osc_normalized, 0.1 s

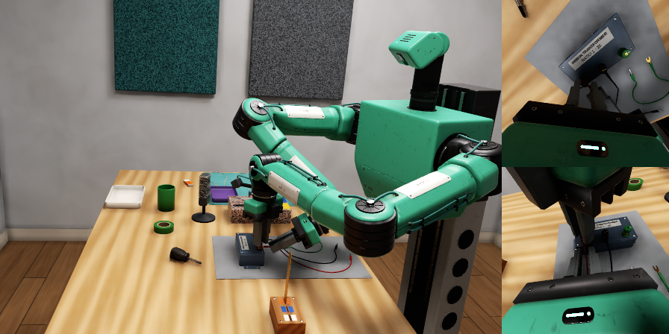R 479 -28 51, 82 -26 -50, -30 -95 0, 14. L 515 -39 69, 0 1 -100, -93 -38 -1, 20. Base. Camera 1075 1044 639, -41 -87 -29, -91 41 6

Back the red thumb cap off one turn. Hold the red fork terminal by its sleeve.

[0.000, 0.000, 0.000, 0.000, 0.000, 0.000, 0.74, 0.000, 0.000, 0.000, 0.000, 0.000, 0.000, 0.64, 0.000, 0.000, 0.000]
